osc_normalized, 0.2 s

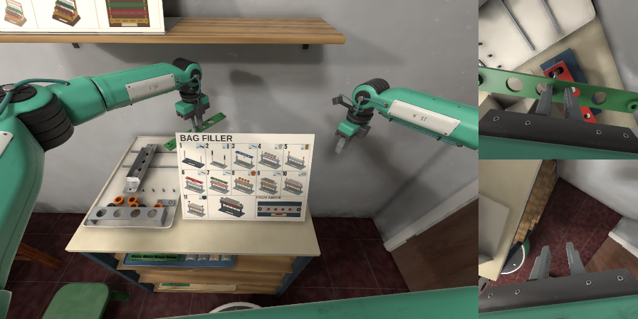R 616 -419 157, 1 0 -100, 53 -85 0, 27. L 741 103 183, 0 0 -100, 69 -72 0, 19. Base. Camera 137 -8 628, 69 -6 -72, -8 -100 0

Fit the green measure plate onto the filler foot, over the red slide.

[0.000, 0.000, 0.000, 0.000, 0.000, 0.000, 0.51, -0.021, -0.207, 0.001, 0.004, 0.004, -0.400, 1.00, 0.000, 0.000, 0.000]
